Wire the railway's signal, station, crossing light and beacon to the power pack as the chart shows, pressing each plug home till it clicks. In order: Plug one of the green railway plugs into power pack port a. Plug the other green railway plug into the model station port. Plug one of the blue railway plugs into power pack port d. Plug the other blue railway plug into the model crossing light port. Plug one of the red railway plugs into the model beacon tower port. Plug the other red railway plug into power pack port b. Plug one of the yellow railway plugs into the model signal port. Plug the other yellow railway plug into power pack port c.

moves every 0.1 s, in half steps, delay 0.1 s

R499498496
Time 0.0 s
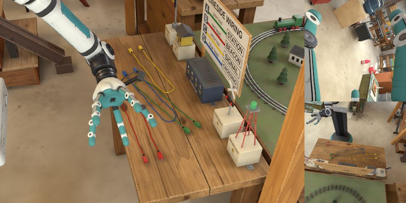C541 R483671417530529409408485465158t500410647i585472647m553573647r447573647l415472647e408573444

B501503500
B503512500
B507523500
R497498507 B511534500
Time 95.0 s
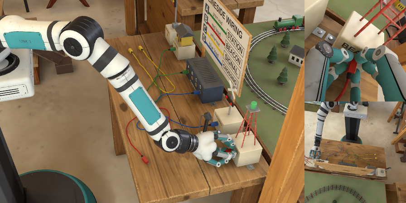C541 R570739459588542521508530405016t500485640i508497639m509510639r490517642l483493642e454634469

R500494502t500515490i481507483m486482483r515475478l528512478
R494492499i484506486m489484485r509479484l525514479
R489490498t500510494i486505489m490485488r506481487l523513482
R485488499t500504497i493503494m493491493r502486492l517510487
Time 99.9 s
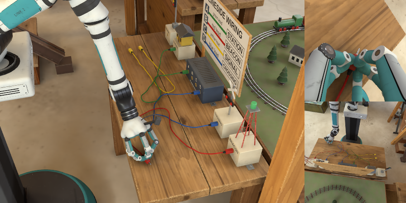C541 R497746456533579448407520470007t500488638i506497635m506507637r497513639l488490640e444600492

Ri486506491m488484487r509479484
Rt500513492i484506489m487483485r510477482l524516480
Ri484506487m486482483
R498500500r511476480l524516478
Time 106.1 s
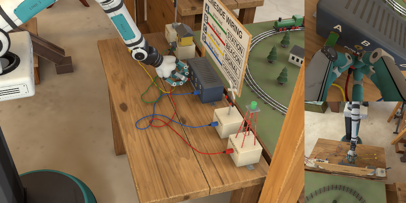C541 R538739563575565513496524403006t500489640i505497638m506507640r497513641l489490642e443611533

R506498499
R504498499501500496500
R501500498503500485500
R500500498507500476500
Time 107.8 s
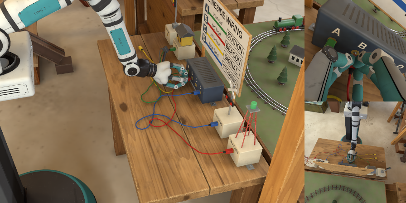C541 R539739564591537518505532405006t500489641i505497638m506507640r498513641l489490642e447621536

R515498501
R516498500
R519498502l528518474
R519498502m483478478
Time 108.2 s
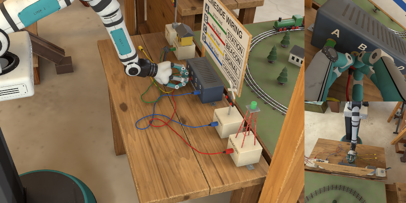C541 R539739564591538518505532405006t500489641i505498638m506507640r498513641l489490642e447622536

R521496503
R523496503
hold
hold
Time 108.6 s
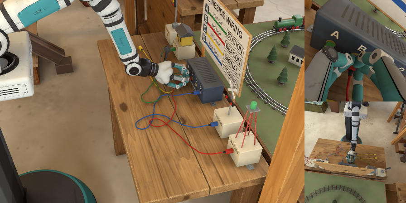C541 R541739564591537518505532406006t500489641i505498638m506507640r498513641l489490642e448622535

hold
Rm483478477
hold
R508498500
R508496500
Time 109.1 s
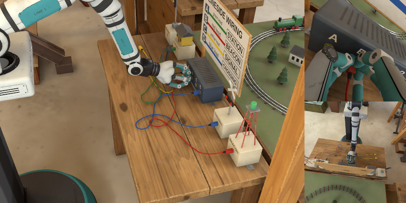C541 R542739564591537518505532406006t500489641i505497638m506507640r498513641l489490642e448622535

R510496500
R510496500
R510498500
R511498502
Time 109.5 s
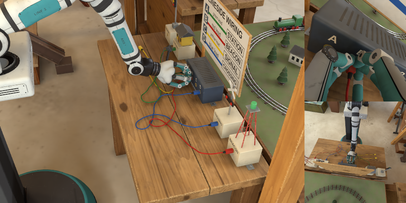C541 R542739564591537518505532405006t500489641i505498638m506507640r498513641l489490642e448622535

R513498501
hold
hold
R504498499t500518487m484478478l528518475
R495498497t500517488i480507483m484479479r514474477l527517476
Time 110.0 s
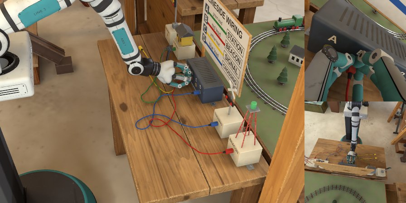C541 R542739564591537518505532405006t500489641i505498638m506507640r498513641l489490642e448622535

R493496496t500511493i487505490m488485487r510481485l520514484
R491494496t500499501i503500502m499499500r500495498l504508497
R488492494t500488505i517496508m508511506r491507505l489502504
R487490495t500490505i515496508m507510506r489504505l490500504
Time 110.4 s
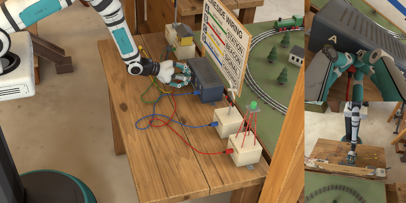C541 R541738564591537518505532406013t500486643i509496641m508509643r496516644l487491644e447621535

R487488495t500489503i516496506m507511504r487506504l487500503
R487486495t500496501i506498502m503505502r491503502l492502502
R484484493t500495500i506498500m503505500r491505500l494501500
R480480494498498500500t500494500i506498500m504506500r492507500l495499500
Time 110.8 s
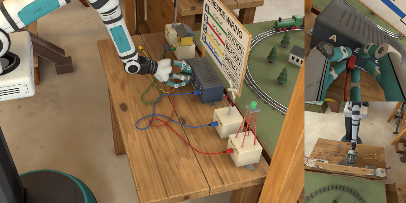C541 R539736564591537518505532406033t500476647i522493647m514519647r484521648l475492647e446619535

R477474499491496506500i506498500r498504499
R473468506482492512500r501501499
R464464523472486519500
R452464540465478525500r502499500
